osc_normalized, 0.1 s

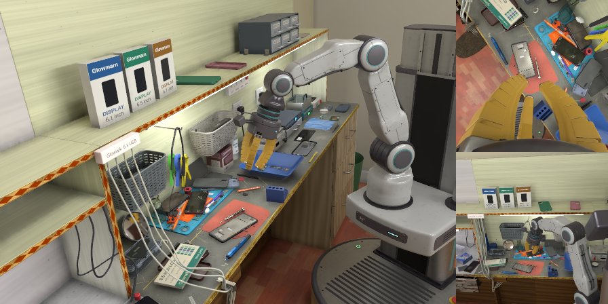R 490 -164 175, 34 -13 -93, 11 -98 18, 26. Camera 1126 675 682, -51 -76 -40, -81 58 -8

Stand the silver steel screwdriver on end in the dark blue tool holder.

[-0.001, 0.002, -0.058, 0.000, 0.000, 0.000, 0.51]
